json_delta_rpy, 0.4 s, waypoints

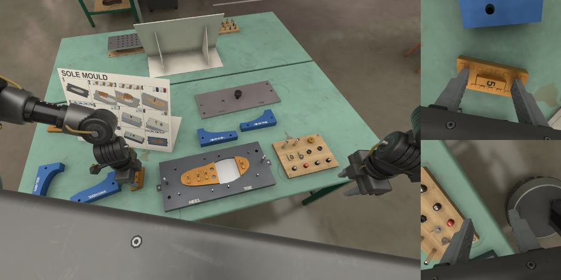R 369 -373 947, 0 0 -100, -100 -10 0, 48. L 329 329 830, 0 0 -100, 97 25 0, 58. Base. Head 9 59. Camera 118 10 1516, 52 8 -85, 15 -99 0

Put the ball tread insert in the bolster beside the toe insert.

{"right": {"position": {"x": -0.1, "y": 0.2, "z": 0.1}}, "left": {"position": {"x": -0.1, "y": 0.2, "z": 0.0}, "rotation": {"roll": -0.1, "pitch": 0.0, "yaw": 0.0}, "grip": 0.19}}
